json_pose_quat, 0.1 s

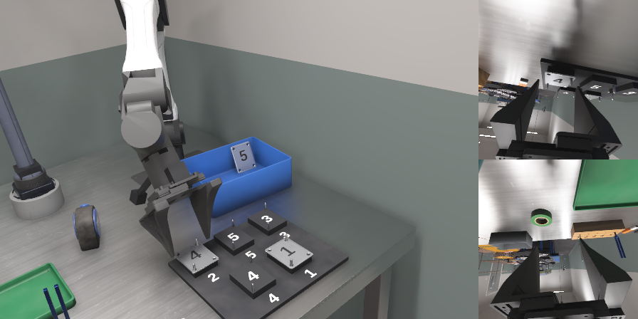R 306 -302 122, 64 4 -77, -13 99 -6, 75. L 388 137 42, 64 -2 -77, 3 100 0, 66. Camera 910 -135 476, -71 54 -45, 63 77 -8
{"right": {"position": [0.306, -0.302, 0.122], "rotation": [0.342, -0.074, 0.937, -0.006], "gripper": 0.075}, "left": {"position": [0.388, 0.137, 0.042], "rotation": [0.337, 0.012, 0.941, -0.005], "gripper": 0.066}}

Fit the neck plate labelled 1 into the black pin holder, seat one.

{"right": {"position": [0.306, -0.301, 0.123]}, "left": {"position": [0.386, 0.136, 0.042], "rotation": [0.351, 0.013, 0.936, -0.007]}}
